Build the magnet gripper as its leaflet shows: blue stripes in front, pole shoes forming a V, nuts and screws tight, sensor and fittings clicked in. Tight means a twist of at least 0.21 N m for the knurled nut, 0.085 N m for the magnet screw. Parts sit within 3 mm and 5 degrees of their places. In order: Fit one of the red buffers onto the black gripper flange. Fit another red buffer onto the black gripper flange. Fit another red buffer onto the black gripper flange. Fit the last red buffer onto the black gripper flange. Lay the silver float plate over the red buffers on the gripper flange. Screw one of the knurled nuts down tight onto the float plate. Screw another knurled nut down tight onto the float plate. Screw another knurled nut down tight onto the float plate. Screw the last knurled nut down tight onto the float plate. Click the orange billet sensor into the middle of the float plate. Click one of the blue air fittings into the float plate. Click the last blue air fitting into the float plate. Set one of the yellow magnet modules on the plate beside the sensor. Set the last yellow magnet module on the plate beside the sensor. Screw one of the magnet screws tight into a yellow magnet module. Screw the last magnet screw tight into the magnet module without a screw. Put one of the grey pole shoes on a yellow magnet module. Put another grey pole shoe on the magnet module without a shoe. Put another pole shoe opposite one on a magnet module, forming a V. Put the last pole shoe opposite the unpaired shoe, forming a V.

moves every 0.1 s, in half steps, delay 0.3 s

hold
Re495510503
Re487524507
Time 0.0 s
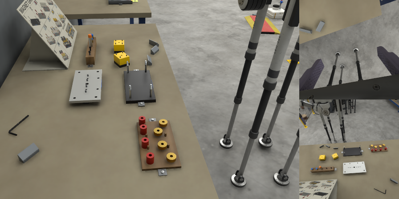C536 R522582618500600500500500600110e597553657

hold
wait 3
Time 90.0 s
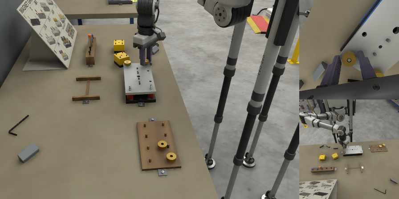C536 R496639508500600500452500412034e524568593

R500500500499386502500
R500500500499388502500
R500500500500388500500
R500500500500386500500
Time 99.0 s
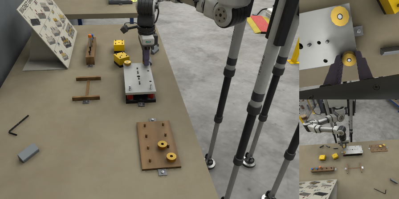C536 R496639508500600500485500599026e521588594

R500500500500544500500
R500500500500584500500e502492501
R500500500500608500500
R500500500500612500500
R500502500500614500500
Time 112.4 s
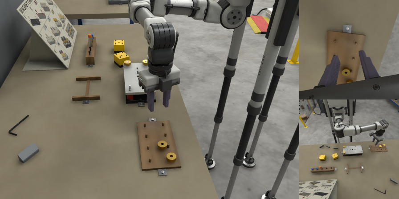C536 R506632419500600501586500552040e492578509

R507538431500436500500
R504540454500464500500
R503534477499484502500
R501520493
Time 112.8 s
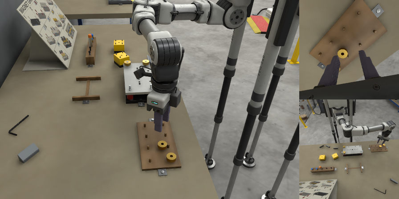C536 R508636403500600501539500592040e496581493

hold
R500500500498500499500
hold
hold
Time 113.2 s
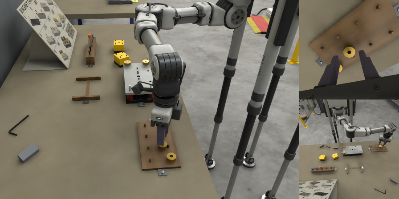C536 R509642398499600500528500596040e498585487

hold
R500518500
R500534500
R500544500
R500538500
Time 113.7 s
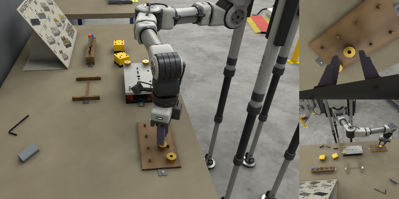C536 R509642398500600500528500596040e498585487

R500524500
hold
hold
hold
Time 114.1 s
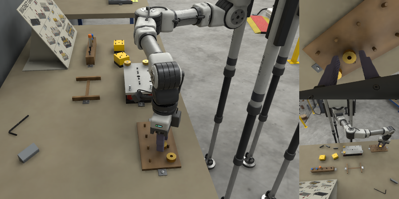C536 R509649398500600500528500596040e498589487

R500500500500500500460
hold
hold
hold
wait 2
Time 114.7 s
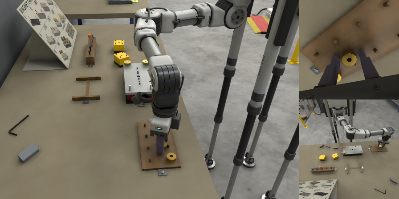C536 R509650398500600500528500596040e498589487

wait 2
R499478502e500494500
R497456503500498500500e500482500
R494440513500490500500e496474512
R489440527500480500500e490472525
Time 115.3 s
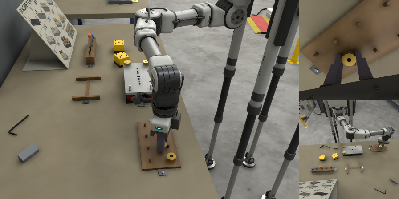C536 R509650398500600500528500596027e498589487

R481448546500468500500e483476543
R473456563500456500500e478482562
R465466582500444500500e474490580
R456472598503436500500
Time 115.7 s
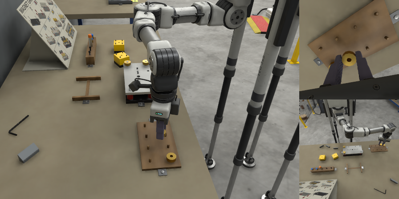C536 R507639402500600500519500598027e497585490

R448482615503426500500
R444488627501420498500
R440494634500416500500
R442498633500416500500
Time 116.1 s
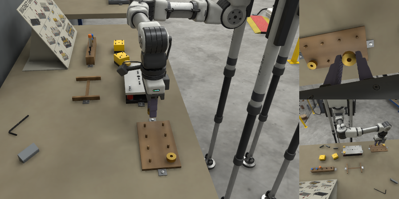C536 R500632419500600500480500598027e492582505

R448502622500424500500
R454504607501438498500
R464508579503462500500
R477510551503482500500
